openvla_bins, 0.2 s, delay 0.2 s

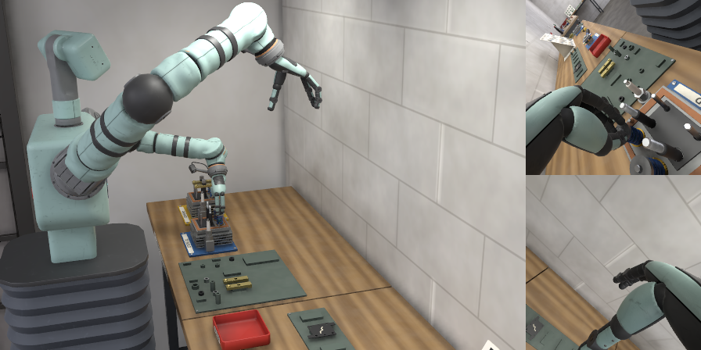R 67 -153 1431, 3 95 31, 97 -10 22, 81, tips 13 -10 103, 18 89 104, 3 90 105. L -143 117 2143, 3 95 30, -27 -28 92, 3, tips 13 -32 103, 20 -52 105, 5 -43 101. Base. Camera 1756, -3 -95 -30

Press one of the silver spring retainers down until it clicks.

128 128 129 128 128 128 255 128 128 128 128 128 128 128 128 128 128 117 125 127 128 128 0 128 135 131 129 124 130 128 125 130 128 128 128
